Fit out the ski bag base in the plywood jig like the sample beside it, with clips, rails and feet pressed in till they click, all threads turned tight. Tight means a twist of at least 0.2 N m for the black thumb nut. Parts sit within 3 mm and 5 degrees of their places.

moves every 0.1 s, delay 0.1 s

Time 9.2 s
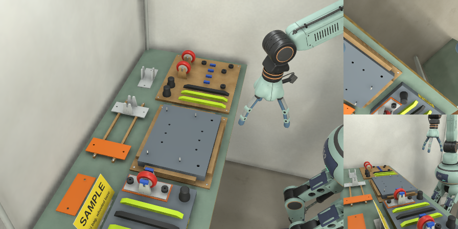C543 R572696465500600499493499400142t500418647i571541647m429541647e653606483

hold
R500504500
R501511500e500510500
R501518500e500520500
R502520500e501525501
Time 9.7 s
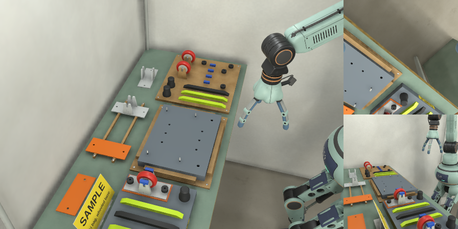C543 R572699465500600499493499400142t500418647i571541647m429541647e653608483

R500514500e501521501
R498508500e501512500
R498502500
hold
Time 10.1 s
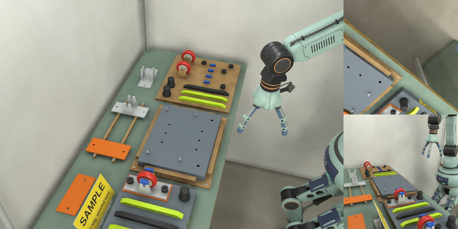C543 R572705465500600499493499400142t500418647i571541647m429541647e653616483

hold
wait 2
B501501500
B505504500
B511509500
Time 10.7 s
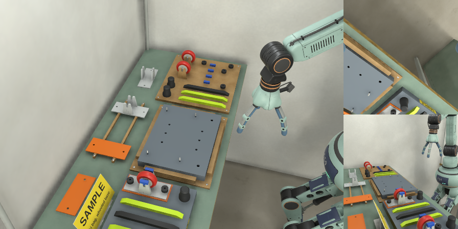C543 R572704465500600499493499400142t500418647i571541647m429541647e653616483

B516513500
B521517500
B526521500
B530524500
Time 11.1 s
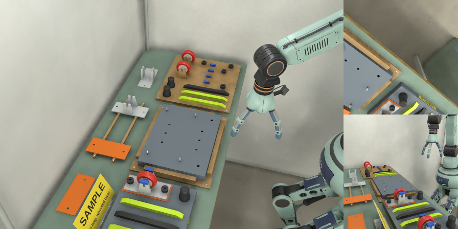C543 R565704460500600499493499400142t500418647i571541647m429541647e646616478

B534527500
B537530500
B539532500
B542535500
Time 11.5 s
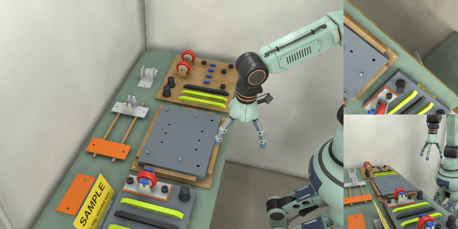C543 R550705449500600499493499400142t500418647i571541647m429541647e631616468

B545537500
B546537500
B547538500
B546537500
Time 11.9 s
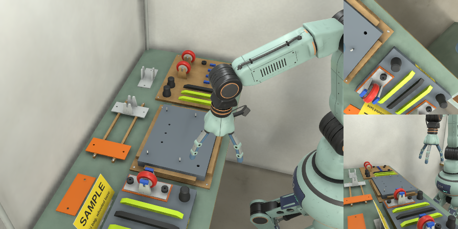C543 R530704435500600499493499400142t500418647i571541647m429541647e610616453

B546537500
B544536500
B543535500
B541533500
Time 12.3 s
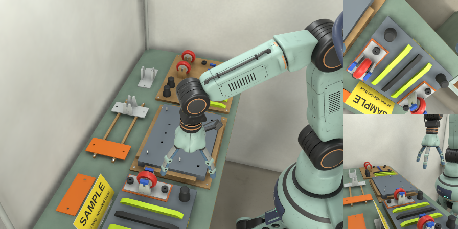C543 R508705420500600499493499400142t500418647i571541647m429541647e589616438

B538531500
B534528500
B531525501
B527522501
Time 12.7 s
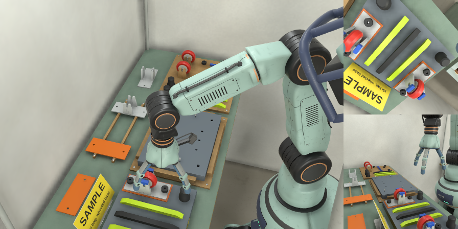C543 R491705407500600499493499400142t500418647i571541647m429541647e572616426

B523518500
B517514499
B512510500
B507506500
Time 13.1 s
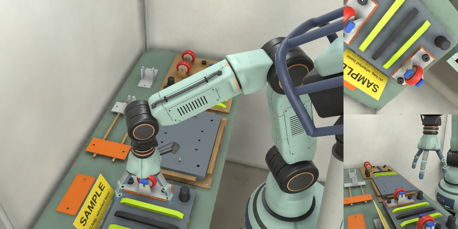C543 R480705399500600499493499400142t500418647i571541647m429541647e561616418

hold
hold
hold
hold
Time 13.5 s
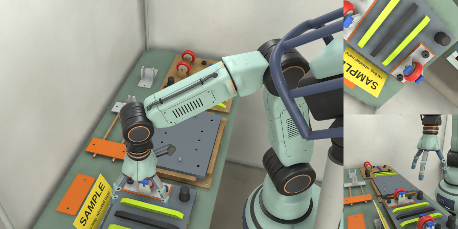C543 R478705398500600499493499400142t500418647i571541647m429541647e559616417

hold
R499498500t500508500i493496500m507496500
R499496501500501500500t500512500i490494500m510494500
R496494503500503500500t500511500i490495500m510495500
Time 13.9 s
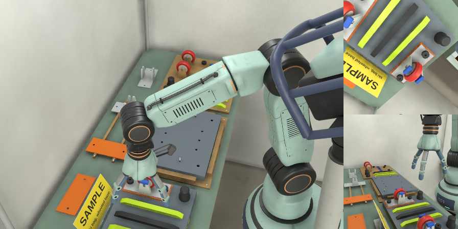C543 R478704398500600499493499400142t500420647i569540647m431540647e559616417

R491494505500507500500t500508499i491495499m509495499
R478496513500516500500t500506500i492496500m508496500
R466499521500526500500t500505500i497498500m503498500
R457505526500533500500t500502500
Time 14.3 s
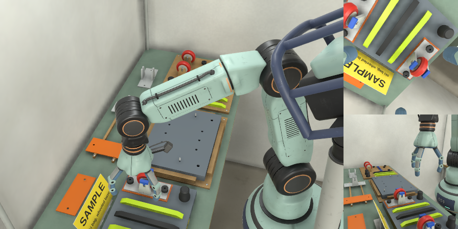C543 R473702401500600499480499402114t500434647i556532647m444532647e556617416

R453510529500536500500t500507501i484491500m516491500
R452514529501536500500t500501500i498499500m502499500
R452517529501536500500t500509500i489493500m511493500
R454520528500535501500t500499499i506503499m494503499
